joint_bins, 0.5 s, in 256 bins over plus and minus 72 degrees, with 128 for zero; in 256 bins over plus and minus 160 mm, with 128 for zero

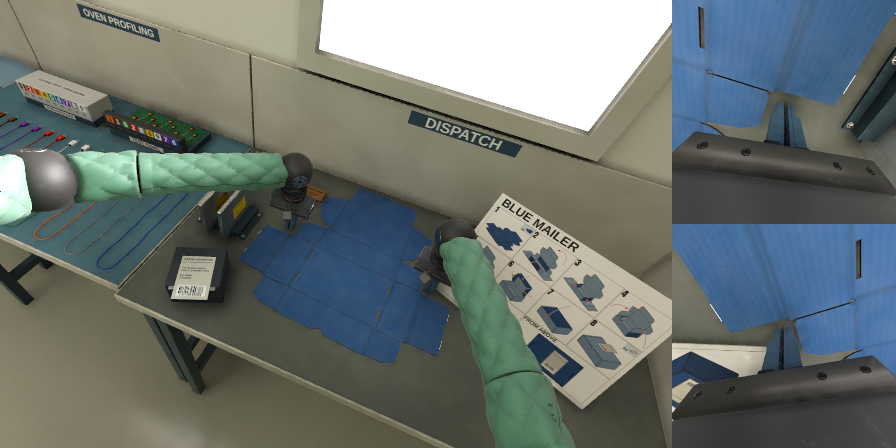R joints 56 26 -67 62 58 -82 31, 941 -222 12, 1 -4 -100, -3 100 -4, 3. L joints 53 29 -67 72 57 -84 52, 889 198 12, 0 3 -100, -23 97 3, 4. Torso joints 899. Base. Camera 321 -195 808, 61 27 -74, 53 -84 13

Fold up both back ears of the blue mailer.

128 125 128 126 127 128 129 15 129 124 128 124 130 125 127 16 128 128 128 128
